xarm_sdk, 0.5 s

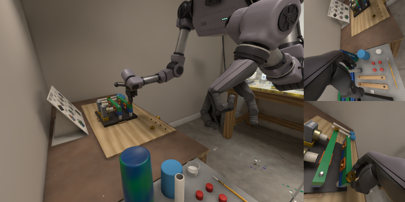R 399 -397 139, -1 0 -100, -45 -89 1, 15, tips 10 32 123, 22 65 126, 5 58 123, -12 42 56, -28 40 51. L 449 343 297, 4 38 -93, -52 80 30, 65, tips 15 -7 125, 24 -86 125, 5 -87 125, -11 -40 66, -27 -37 60. Base. Camera 773 510 466, -49 -81 -32, -84 53 -5
right.set_servo_cartesian([399.3, -396.6, 139.3, 179.6, 0.5, -26.6])
right.set_gripper_position(130)
right.move_thumb(9.6, 31.5, 123.1)
right.move_index(22.0, 64.7, 125.6)
right.move_middle(5.0, 57.8, 123.0)
right.move_ring(-11.7, 42.0, 56.2)
right.move_little(-27.7, 40.0, 50.9)
left.set_servo_cartesian([448.5, 343.0, 297.5, 162.0, 13.2, -151.2])
left.set_gripper_position(573)
left.move_thumb(15.2, -7.1, 124.6)
left.move_index(24.1, -86.5, 125.3)
left.move_middle(5.0, -87.3, 125.1)
left.move_ring(-11.3, -40.3, 66.0)
left.move_little(-27.0, -37.5, 59.6)
base.move(0.0, 0.0, 0.0)

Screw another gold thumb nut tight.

right.set_servo_cartesian([403.9, -398.8, 141.1, 179.7, 0.2, -26.5])
right.set_gripper_position(170)
right.move_thumb(9.8, 29.1, 123.4)
right.move_index(22.2, 67.1, 126.0)
right.move_middle(5.0, 60.0, 123.7)
right.move_ring(-11.7, 41.2, 56.0)
right.move_little(-27.4, 39.6, 51.1)
left.set_servo_cartesian([449.9, 342.8, 297.7, 162.0, 13.3, -151.2])
left.set_gripper_position(574)
left.move_thumb(15.3, -7.1, 124.5)
left.move_index(24.5, -86.3, 125.6)
left.move_middle(5.0, -87.8, 125.2)
left.move_ring(-11.3, -40.3, 65.3)
left.move_little(-27.1, -37.2, 59.8)
base.move(0.1, 0.0, 0.0)
